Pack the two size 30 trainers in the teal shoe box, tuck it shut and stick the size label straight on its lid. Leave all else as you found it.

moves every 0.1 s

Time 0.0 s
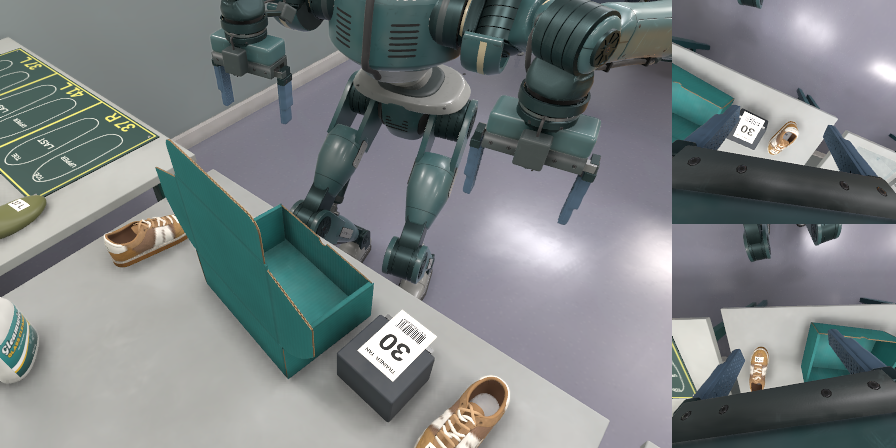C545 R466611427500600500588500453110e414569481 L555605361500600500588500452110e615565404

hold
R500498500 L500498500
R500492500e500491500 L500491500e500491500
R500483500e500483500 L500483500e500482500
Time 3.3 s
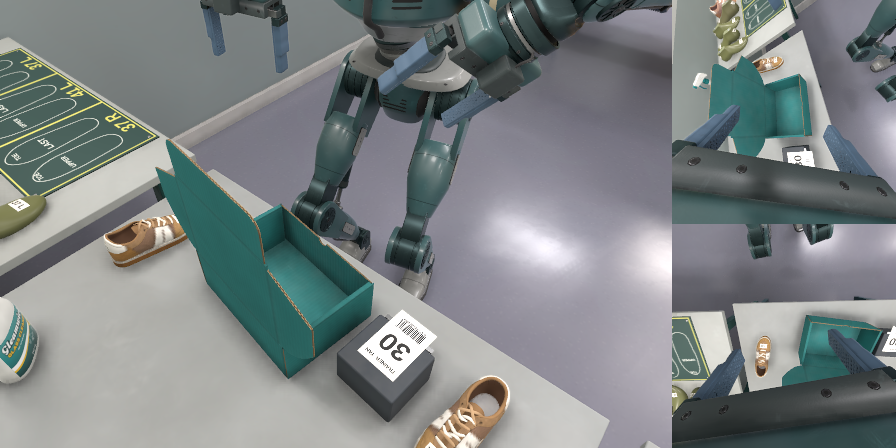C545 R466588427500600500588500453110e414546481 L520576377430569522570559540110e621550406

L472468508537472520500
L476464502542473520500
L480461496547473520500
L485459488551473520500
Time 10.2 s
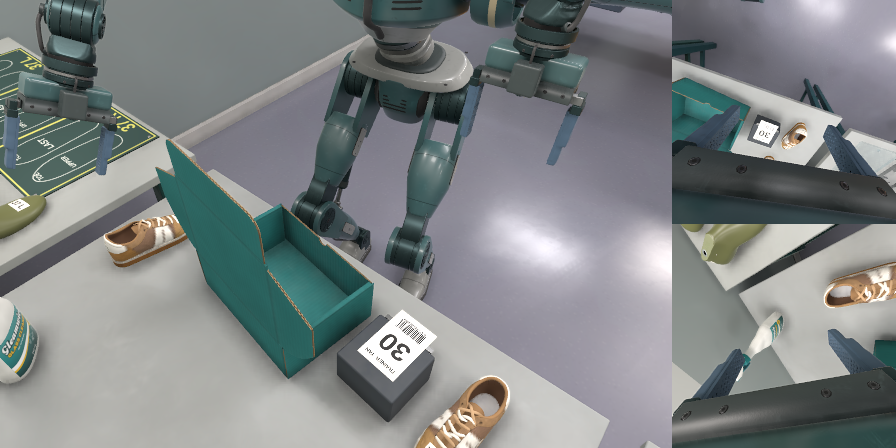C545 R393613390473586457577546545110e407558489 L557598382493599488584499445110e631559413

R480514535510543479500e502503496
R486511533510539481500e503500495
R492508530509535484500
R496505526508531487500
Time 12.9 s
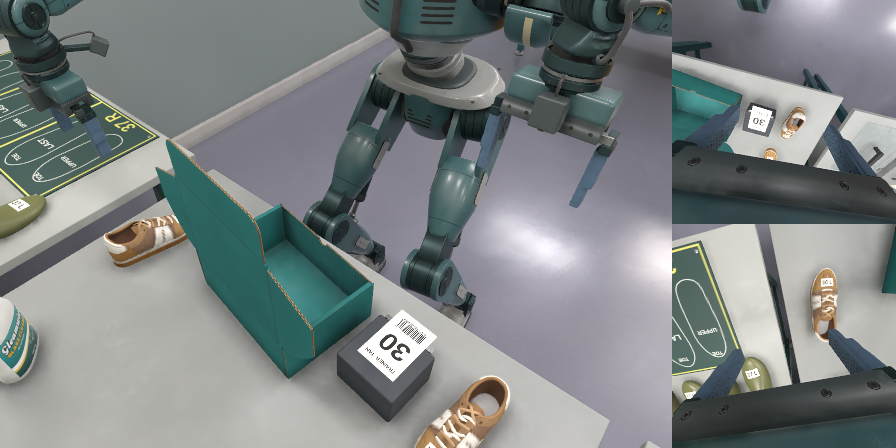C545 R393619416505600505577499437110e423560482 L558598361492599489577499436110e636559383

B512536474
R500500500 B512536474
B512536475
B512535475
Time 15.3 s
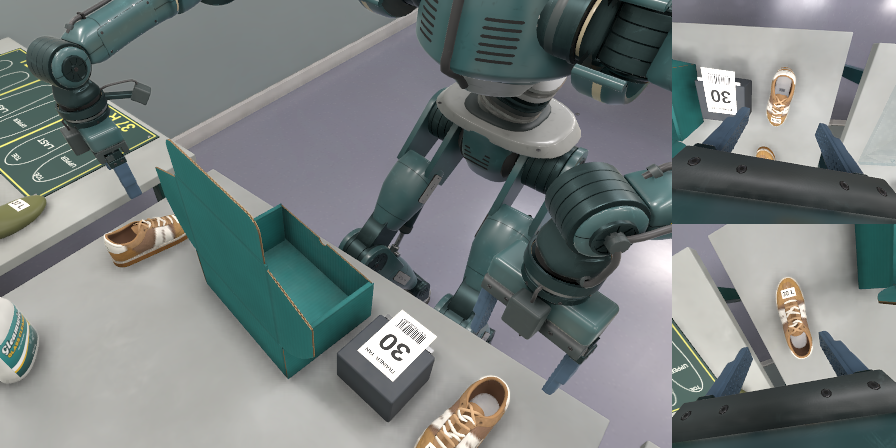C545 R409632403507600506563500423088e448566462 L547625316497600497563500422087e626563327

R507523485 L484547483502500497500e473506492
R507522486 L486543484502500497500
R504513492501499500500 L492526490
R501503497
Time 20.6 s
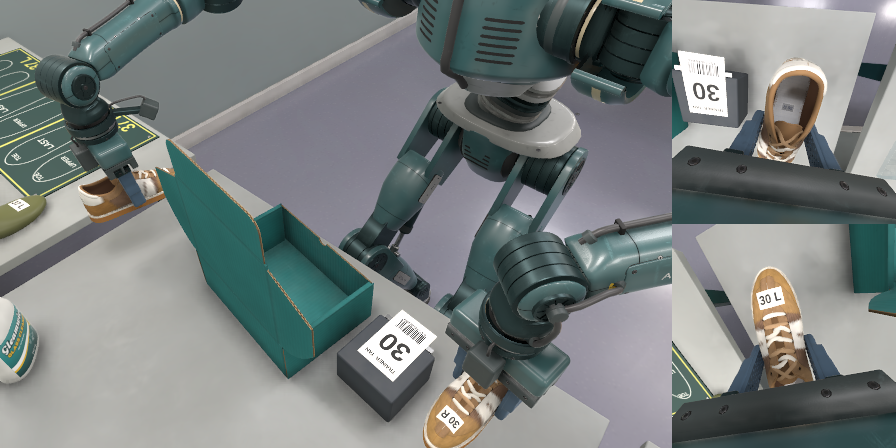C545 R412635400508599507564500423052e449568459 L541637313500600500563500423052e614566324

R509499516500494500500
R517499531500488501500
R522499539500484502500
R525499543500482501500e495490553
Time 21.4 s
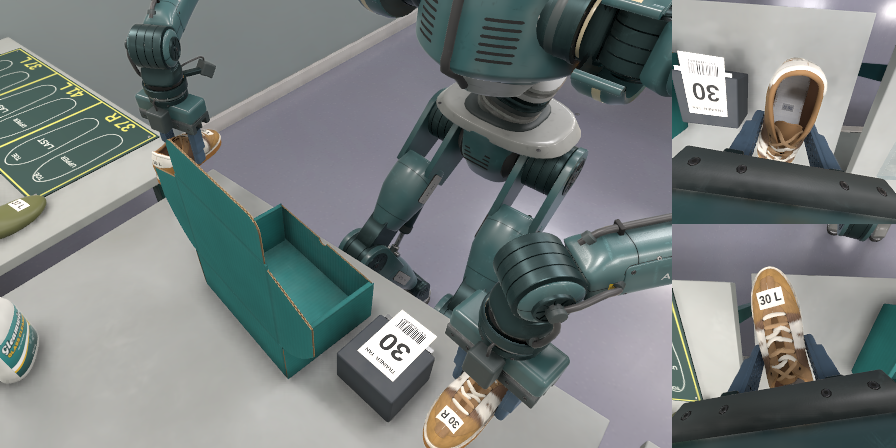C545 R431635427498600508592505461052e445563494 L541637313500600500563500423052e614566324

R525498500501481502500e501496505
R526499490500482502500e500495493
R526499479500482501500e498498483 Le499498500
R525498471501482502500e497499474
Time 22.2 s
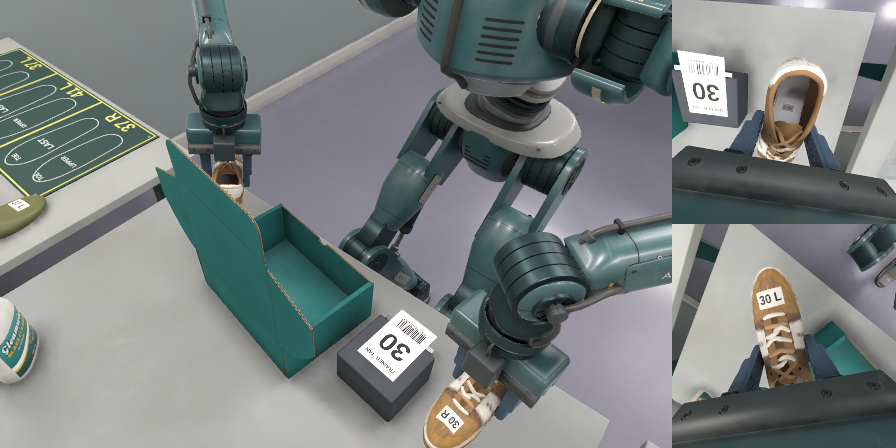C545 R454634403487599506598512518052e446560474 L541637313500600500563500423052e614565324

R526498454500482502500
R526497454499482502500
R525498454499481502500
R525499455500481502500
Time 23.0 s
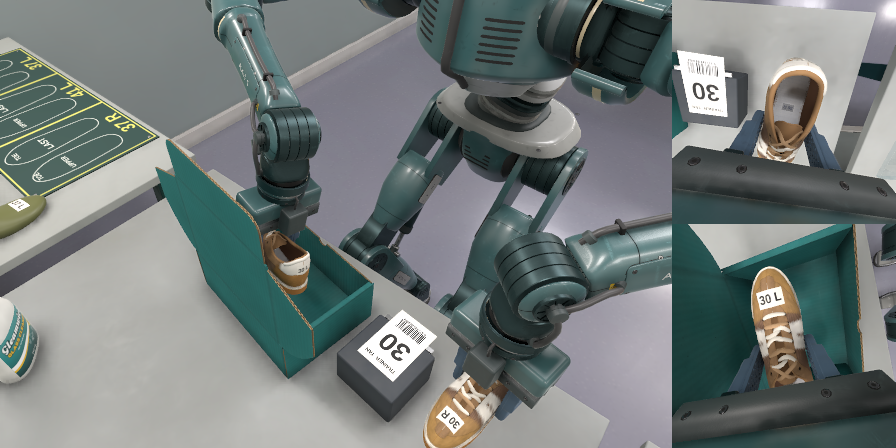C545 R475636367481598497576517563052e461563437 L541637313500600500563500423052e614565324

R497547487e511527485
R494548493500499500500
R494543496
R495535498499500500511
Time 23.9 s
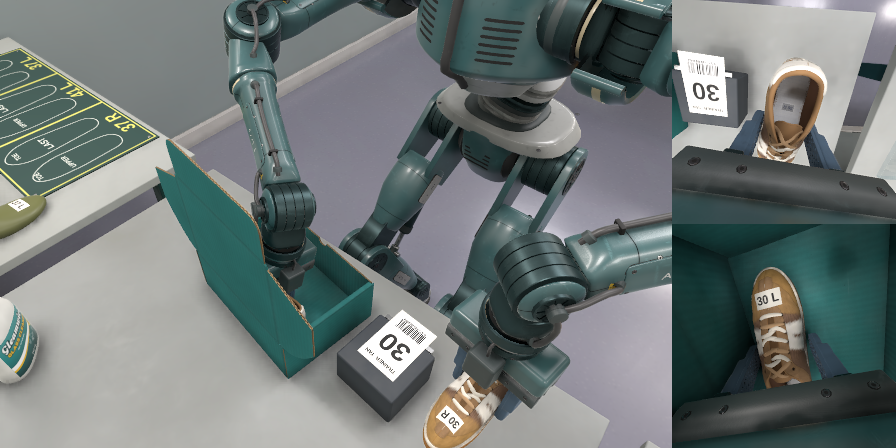C545 R473662361481598496574517565063e466580431 L541637313500600500563500423052e614565324

R502476502 L490499510500508500500
R504453504e490471506 L480499520501515500500
R503444505e490464508 L476498524501517500500
R501448508499501499496 L476499524501518500500
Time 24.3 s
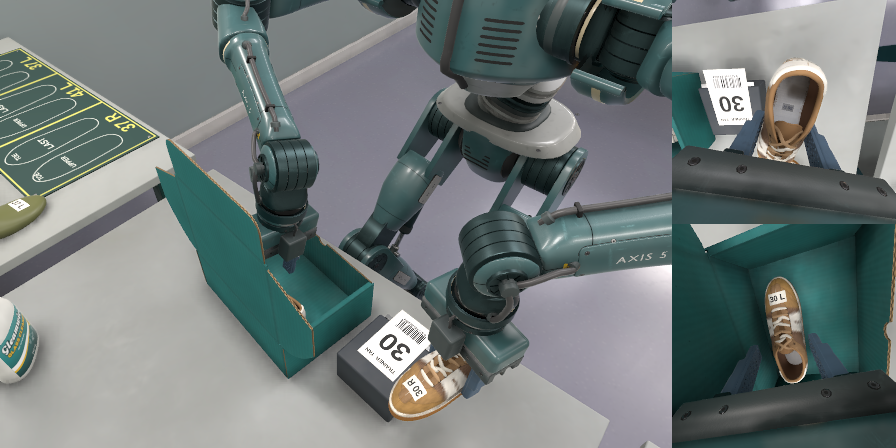C545 R474643363480598495574518565063e463569434 L533636321500600501545501411052e608565323

R493456517496502495500 L476499524501518500500
R484465528492502492496 L476499524500518500500
R478471535490503490496 L476498523500517500500e473496501
R476474537489503489495 L476499523501517500500
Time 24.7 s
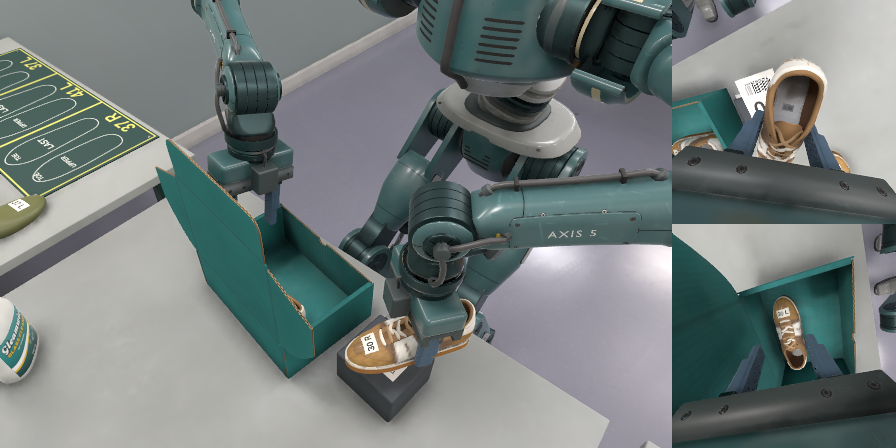C545 R466627376492598484578516560052e451561453 L522636332501600502520502402052e597564323

R476475537488503488500e480498568 L476499523501518500500
R475475537488503488500e487500568 L477499524501518500500
R474476537489503489500e494503565 L477498523501517501500
R473477536489503489500e500506560 L477499523501517500500
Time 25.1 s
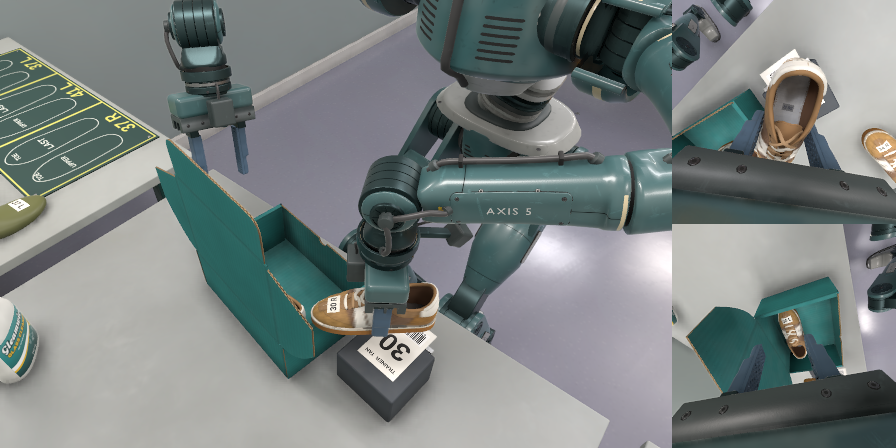C545 R455616392508594466583512554052e445562483 L512636342501600503492504400052e585564324

R471477532488503488500e505506556 L477499523501518500500
R469479528487503487500 L476499523501518500500
R465484517487503487500 L476498523500517500500
R462491505487504487500 L477498523500517500500
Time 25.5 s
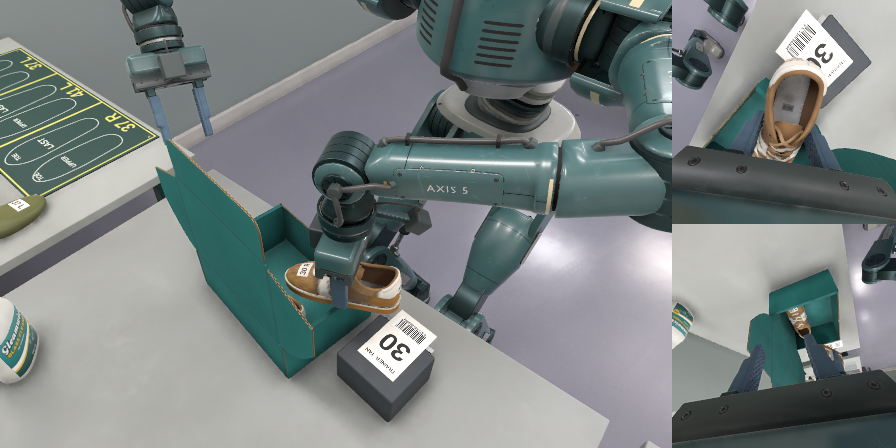C545 R440608402524582447588505548052e447565503 L501635353503600504465504406052e572565328

R460501488488504488500 L477500523501517500500e474498512
R462507477489503490500 L477500523501518500500
R477506482493501494500 L476499523501518500500
R492503493 L477500523501517500500
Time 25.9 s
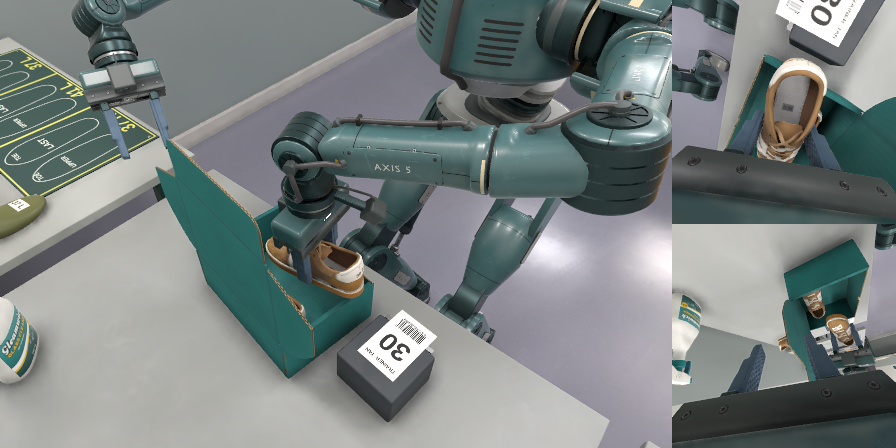C545 R427609395532570436589500545052e446571497 L490635363505600505441507419052e560566334

L477503523500517501500
L479511523500516501500
R501501500 L488527517501511500500
L497542510501506500500e490521509
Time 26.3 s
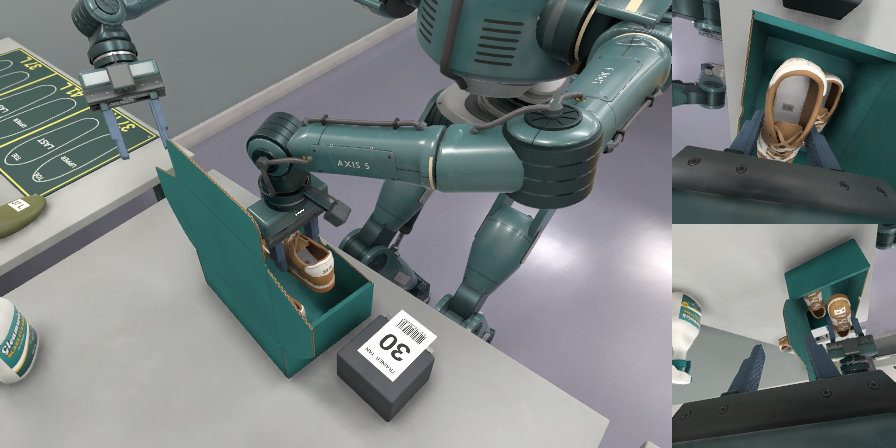C545 R427609395532570436589500545052e446571497 L484644372505600505426507433052e550571341

L501547505e494522507
L502543503
L502536501
L501529499499500500511
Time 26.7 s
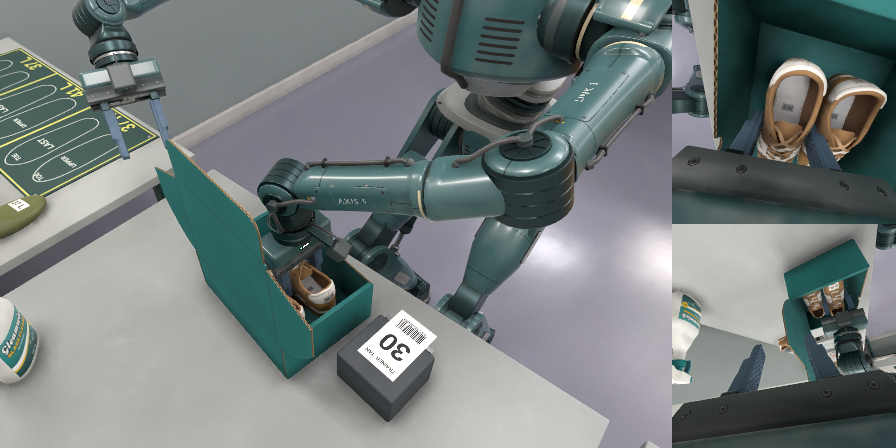C545 R428609395532570437589500545052e446571497 L484661373505600505425507434051e548580344

L500518499
hold
hold
hold
hold
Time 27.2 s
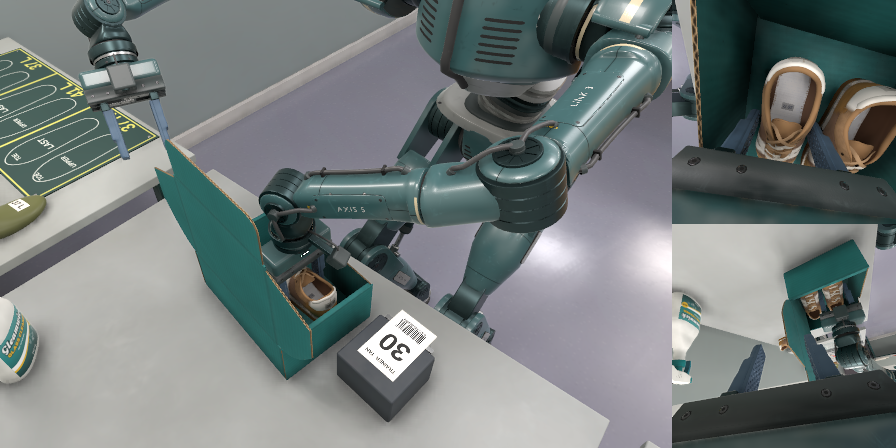C545 R427609395532570437589500545052e446571497 L484664373505600504425506434062e548583345

L500478499
L500456499e504474491
L499447500e504469492
L500450498501500501496e505474492
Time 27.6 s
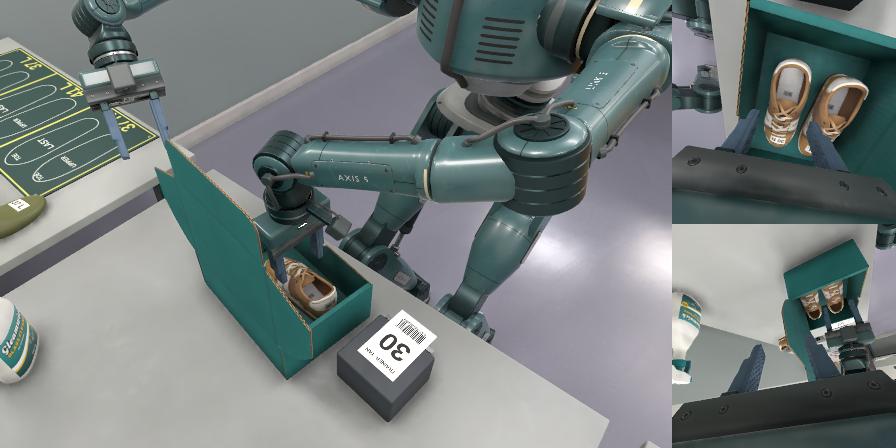C545 R427609395532570436589500545052e446570497 L484646372505600504425506434063e549574342

L505456488503498504500e519478483
L511462478506497506496e532484475
L515467469508496509500e543489472
L518475465508496511497e548495473
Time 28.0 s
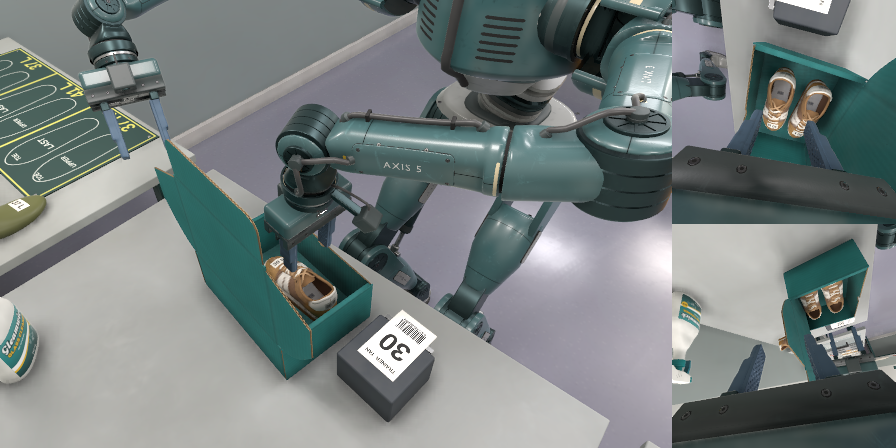C545 R428609395532570437589500545052e446570497 L488631363495599512428505431055e562566333

L519476463508495512500e552499476
L519475463509495512500e552500481
L519476462509495511500
L518477462509495511500
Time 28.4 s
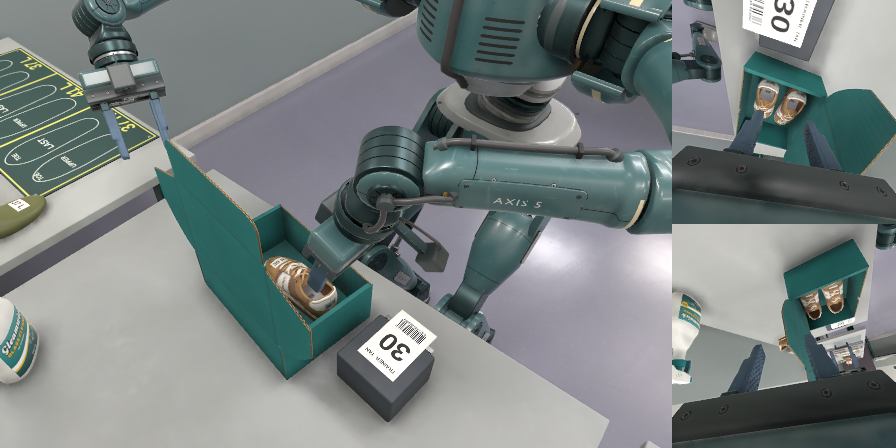C545 R428609395532570437589500545052e446571497 L497620347476594523433501426052e585566324

L516477461509495512500
L515477460509495513500
L511480460509495513500
L504485459509494513500
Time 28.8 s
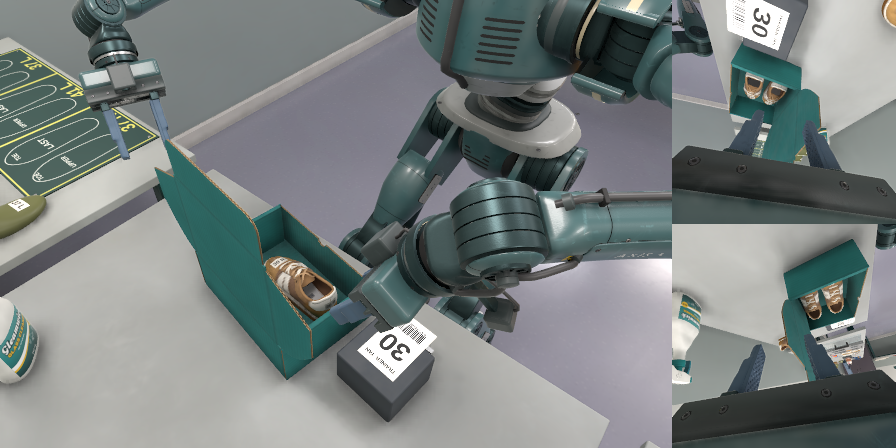C545 R428609395532570437589500545052e446571497 L503610327453582534440499420052e602569323

L489496461510494512500e499508500
L478505467509495511500
L482506481505497507500
hold
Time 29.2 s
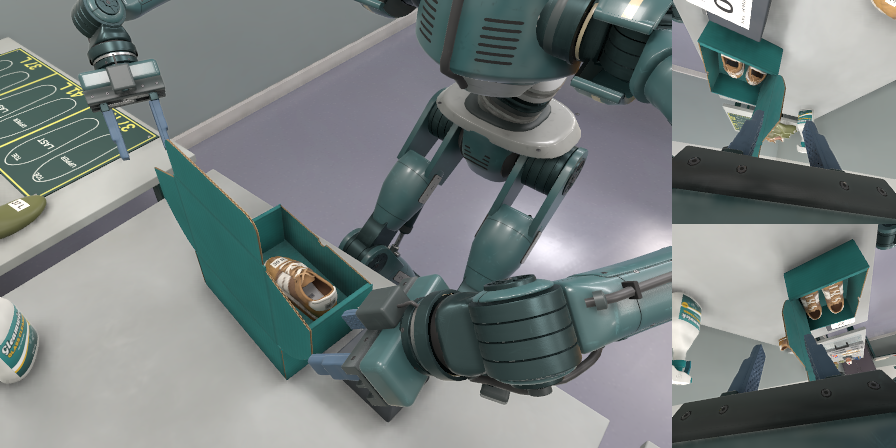C545 R427610395532570437589500545052e446571497 L497610315441571540445500417052e599574323

hold
hold
R509510490 L491511510499501500500
R517519481500499500500 L482521520500502500500
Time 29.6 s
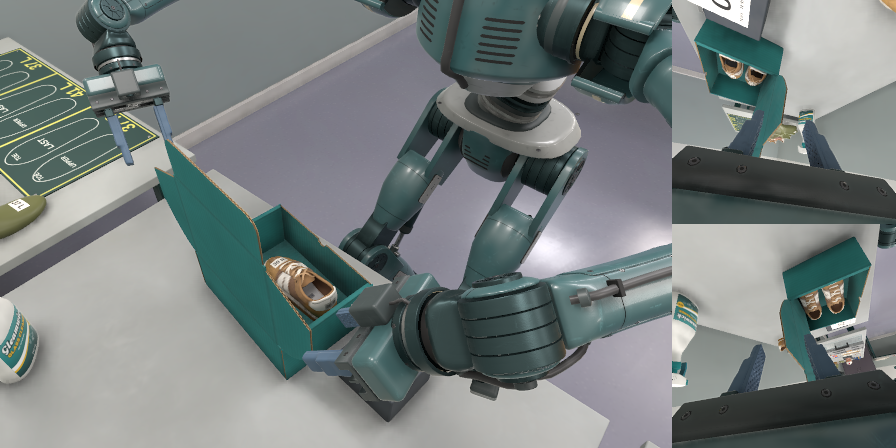C545 R430612392532570437589500545052e446571496 L494614319441571540444500417052e598575323

R517521481501497500500 L482522521500504500500
R514518486500496500500 L488519517500504500500
R514516488500496500500 L490517516500504500500
R512515490500496500500 L491516515500505500500
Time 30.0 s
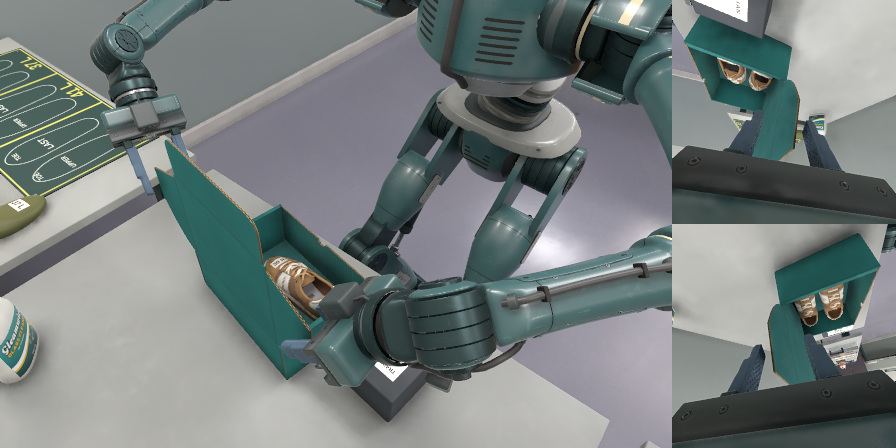C545 R437620386536571439586500550052e445575490 L488622327444570544439500421052e592579324

R507509494 L494510508
R502503498500499500500
hold
R500500500500500500497 L501499500500500500497
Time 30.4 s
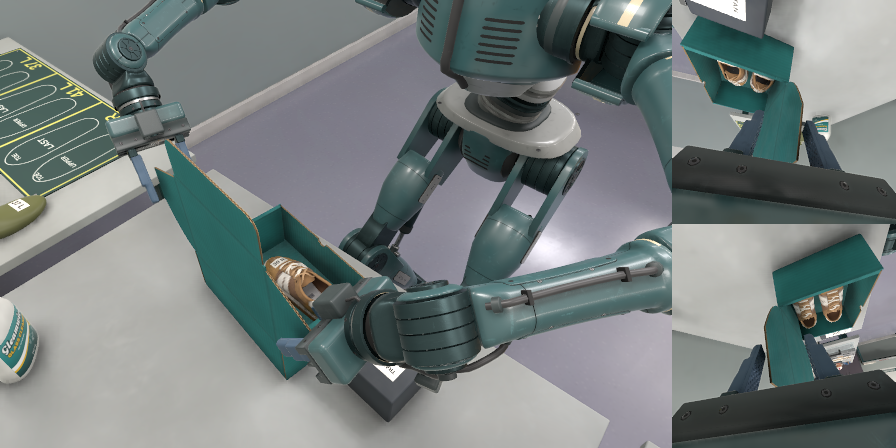C545 R438622385537571439586500552052e445576488 L487624328445570544437500422051e590581324

hold
L500500500500500500497
R500500500500500500497
L500500500500500500497
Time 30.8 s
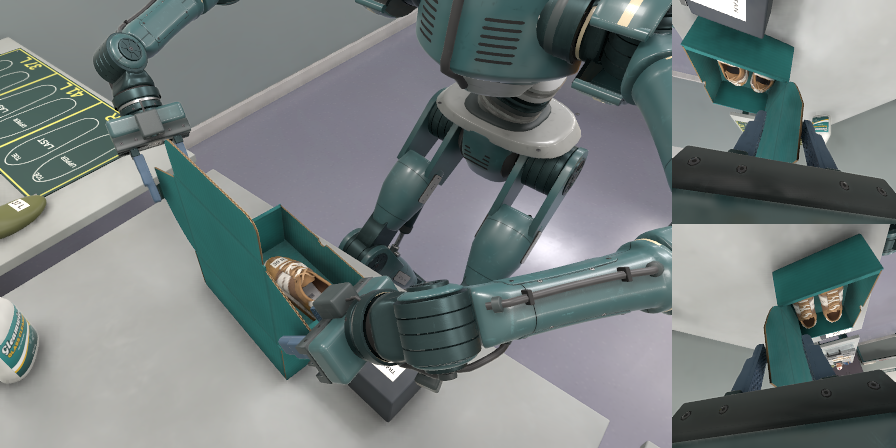C545 R438622385537571439586500552046e445576488 L487624328445570545437500422043e591580324

R500500500500500500497
L500500500500500500497
R500500500500500500497
L500500500500500500497
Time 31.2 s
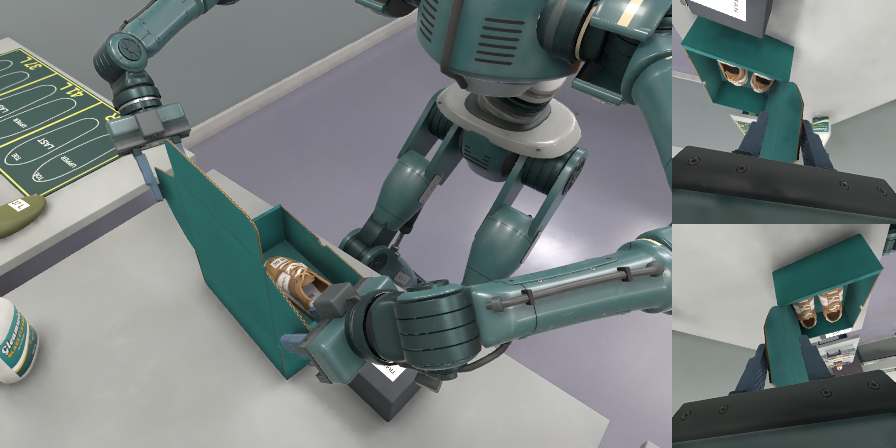C545 R438622385537571439586500552040e445576488 L487624328445570545437500422037e591580324

R500500500500500500497
L500500500500500500497
R500500500500500500497
L500500500500500500497
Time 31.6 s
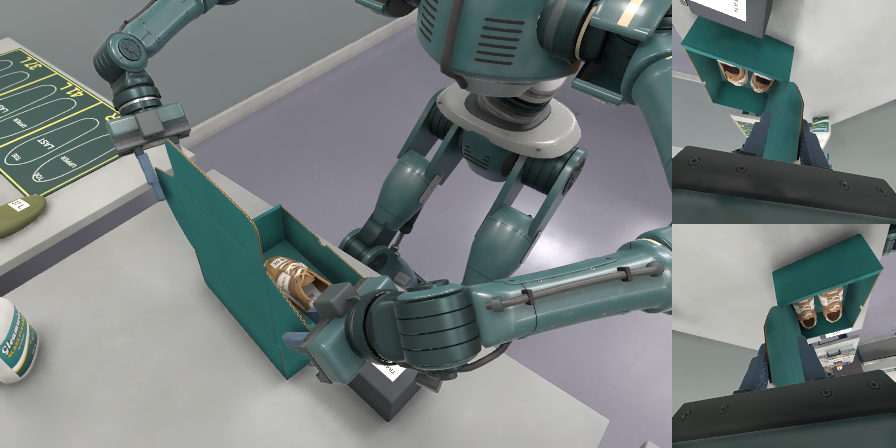C545 R438622385537571439586500552034e445576488 L487624328445570545437500422031e591580324

R500500500500500500497
L500500500500500500497
R500500500500500500497
L500500500500500500497
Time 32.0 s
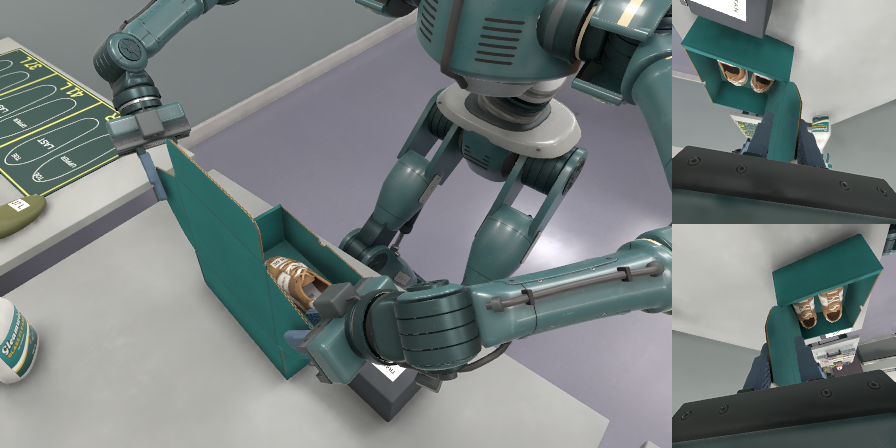C545 R438622385537571439586500552028e445576488 L487624328445570545437500422025e591580324

R500500500500500500497
L500500500500500500497
R500500500500500500497
L500500500500500500497
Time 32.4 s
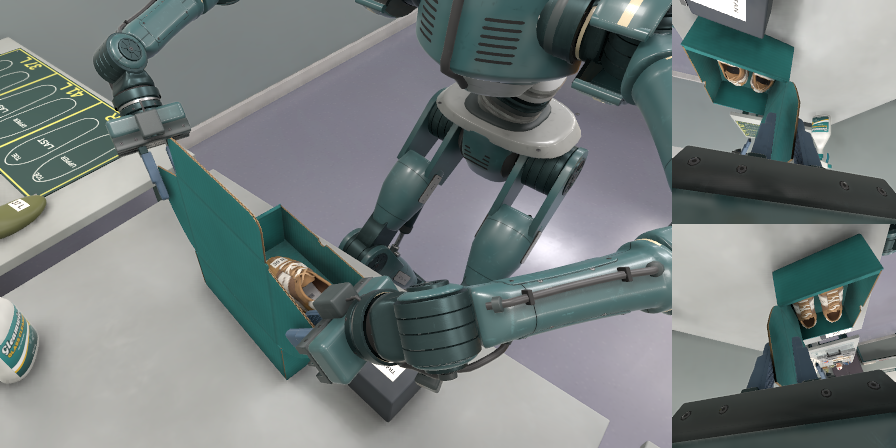C545 R438622385537571439586500552022e445576488 L487624328445570545437500422019e591581324

R500500500500500500497
L500500500500500500497
R500500500500500500497
L500500500500500500497
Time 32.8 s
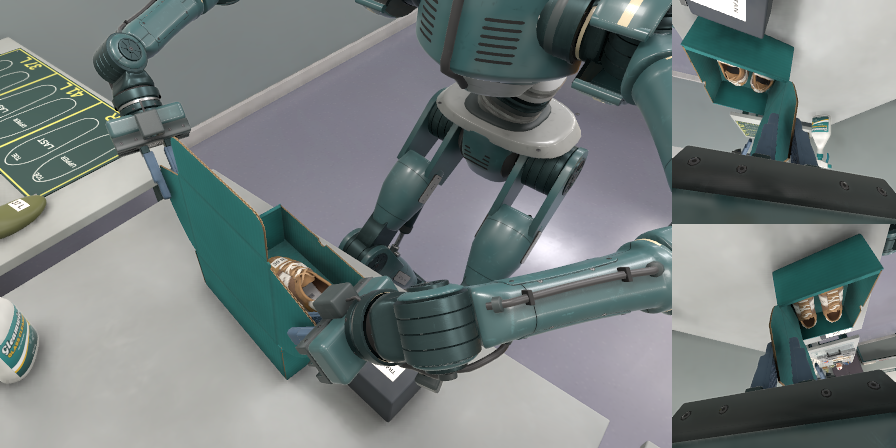C545 R438622385537571439586500552016e445576488 L487624328445570545437500422013e591581324

R500500500500500500497
L500500500500500500497
R500500500500500500497
L500500500500500500497
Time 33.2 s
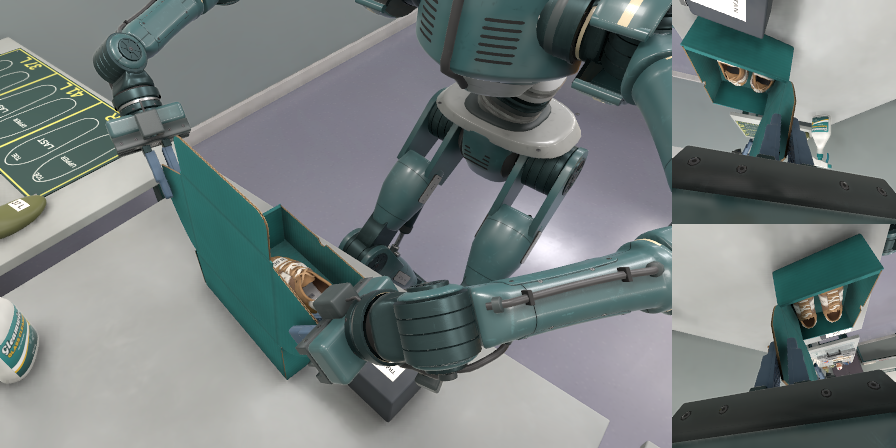C545 R438622385537571439586500552011e445576488 L487624328445570545437500422007e591581324

R500500500500500500497
L500500500500500500497
R500500500500500500497
hold
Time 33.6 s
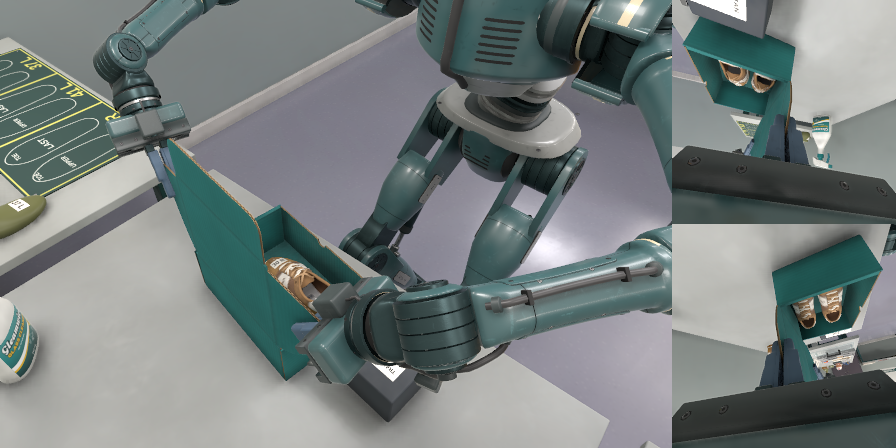C545 R438622385537571439585500552002e445576488 L487624328445570545437500422002e590581324

hold
R500500501500502500500 L500500500500498500500
R503499502500508500500 L502500502500491500507
R506499503500515499507e501491519 L503500505500484500500e522492497
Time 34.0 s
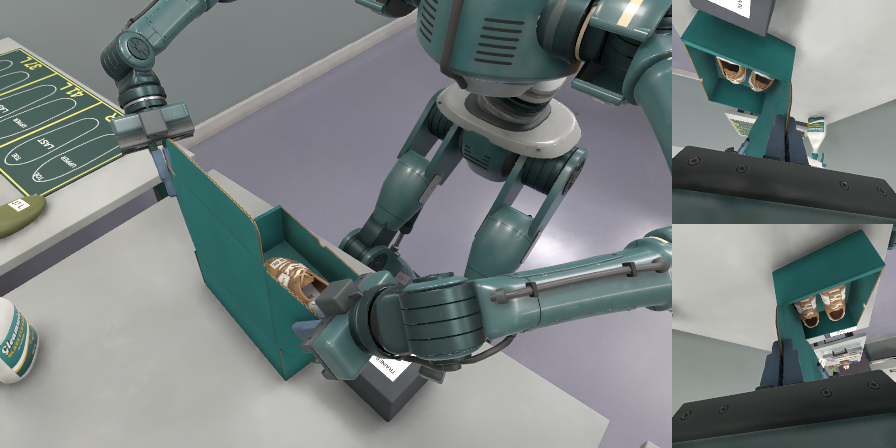C545 R439622385531571436590501545002e445576491 L488624329441570540444500417002e593580324

R507499503500519500500 L504500507499482500500
R507500502501520500500 L504500507499481500500
R508500502501519499500 L503500507500481500500
R508499502501519499500 L503499508500482500500
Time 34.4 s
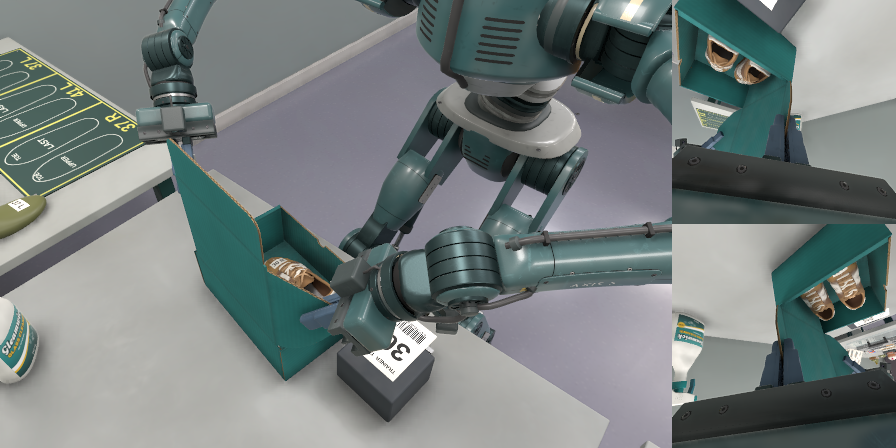C545 R442622386514570430598501520003e446571498 L489624331433570523467500406002e602576323

R508499501501519499500 L502499508500482500500
R508500500501519499500 L501500508500481499500
R508500499500519499500 L500500509501481499500
R509500498500518500500 L500500509500482500500
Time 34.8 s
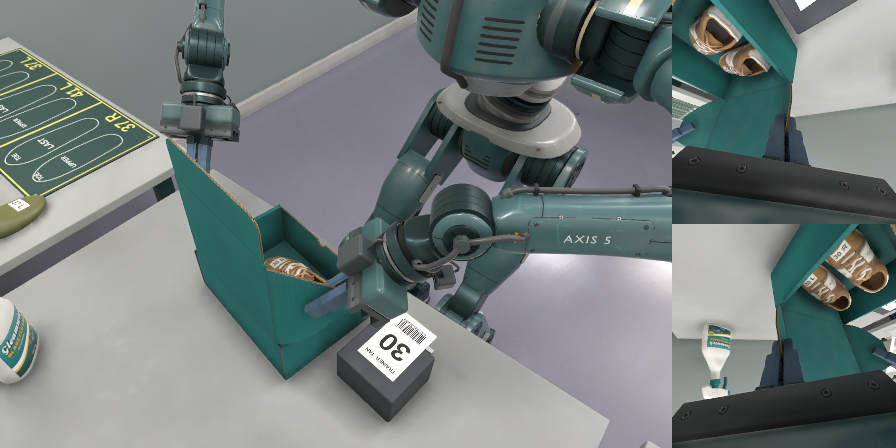C545 R446622386491571430599500487003e446568500 L490624335429571500499500400003e603573323

R509500498500518500500e498501490 L499500509500482500500e491501500
R508500497500519499500 L498501509500482500500
R508500496500519499500 L497501508501482500500
R508500496500518500500 L497500508501481500500
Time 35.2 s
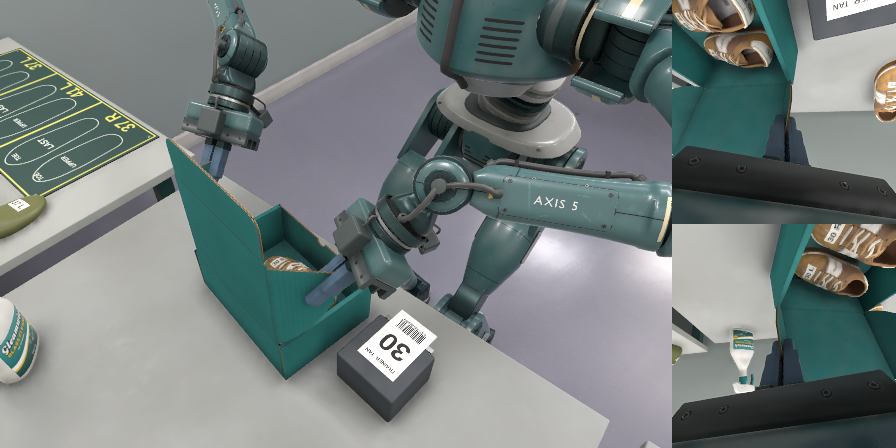C545 R449622386471571436591500459003e445570494 L490624339432570480528500404002e599575323

R507499495500518500500 L497500508500481500500
R507500495500518500500 L496500508500482500500
R507500494500518500500 L496501508500482500500
R508501495499518501500e501504468 L496502508500482501500e471506506
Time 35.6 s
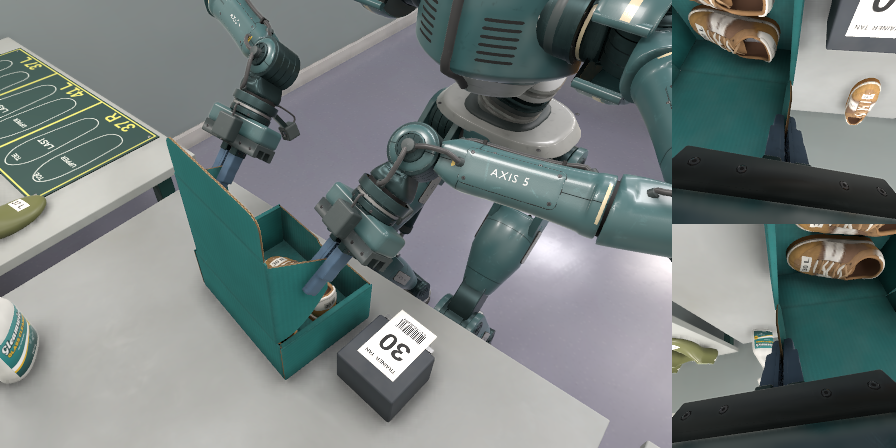C545 R452622384453570446576500435003e445573483 L488623342440570461555500416002e588578324

R509502496497518503500 L497503509498483503500e473508507
R509503497495516505500 L499504510496484505500e474512509
R510506500492513508500 L502507510494487509500e480514509
R511509503490509511500 L505510511492491512500
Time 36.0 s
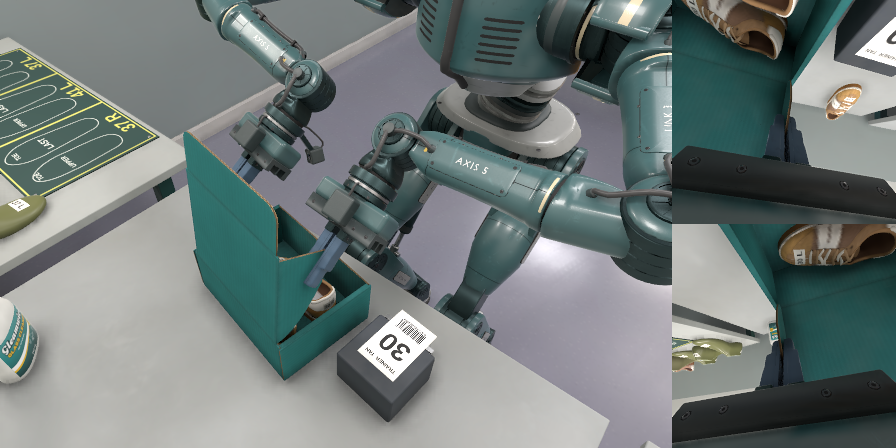C545 R456624384435559452558498419003e446577470 L488625346443559442572502431002e577583328

R512510505489505513500 L507512510490495513500
R511511506489501514500 L508513509489498513500
R510513507489499514500 L509514508488500513500
R509514507489499514500e506520493 L509515508487501513500e499520508
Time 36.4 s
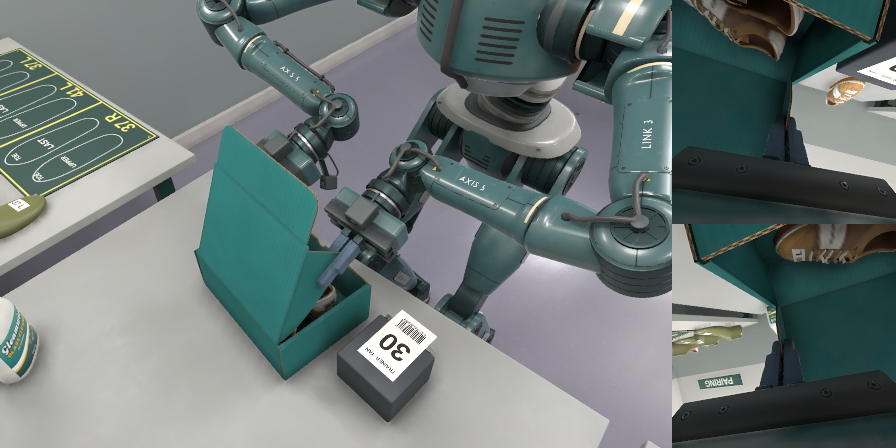C545 R460629387424535445557495418003e449586467 L492630349435535433573506432003e577592331

R508514506489497515500e507517493 L508516507486502512500e498517507
R506514506491496516500e507518496 L507517505486504511500e500517507
R505515506492495516500e508525503 L507517504485504510500e500517507
R505515505492495515500e509529508 L506517503486504509500e498516508
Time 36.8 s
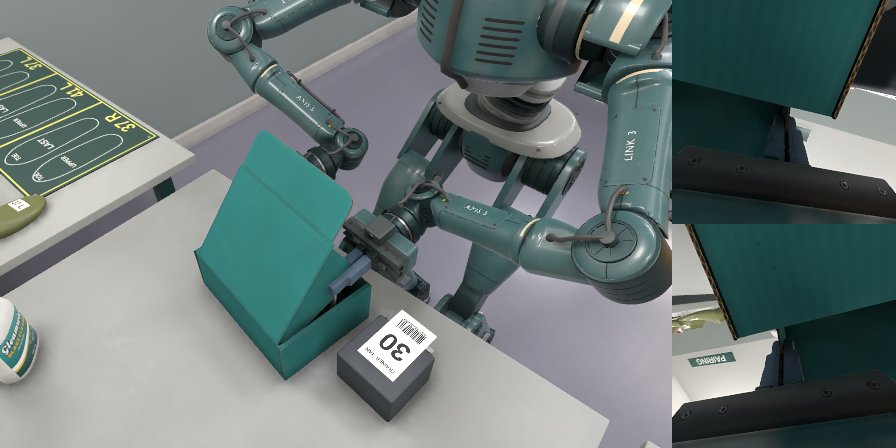C545 R462635390422508437563496422003e452595466 L495636351427507432569504427003e577599333

R503509503496497509500e507519506 L503512502491502505500
R502503500499499503500
L500503501
hold
R501500499501499501524
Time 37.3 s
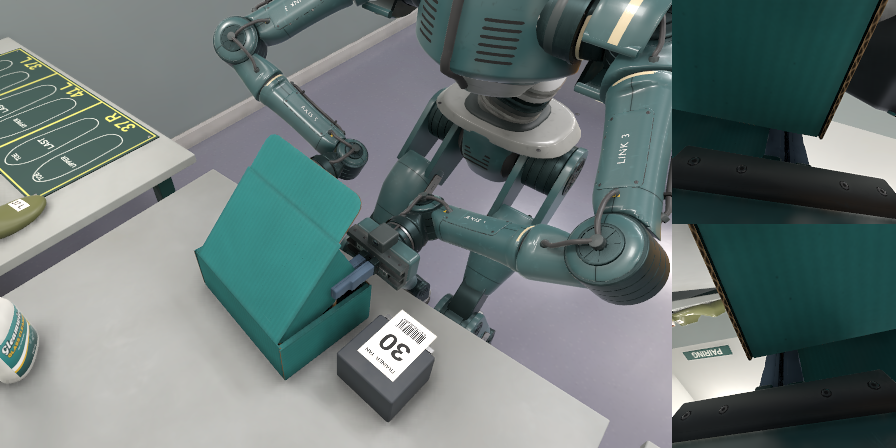C545 R463637390423502436563497423002e453600468 L496638351426501432568503426003e576601335

hold
hold
hold
hold
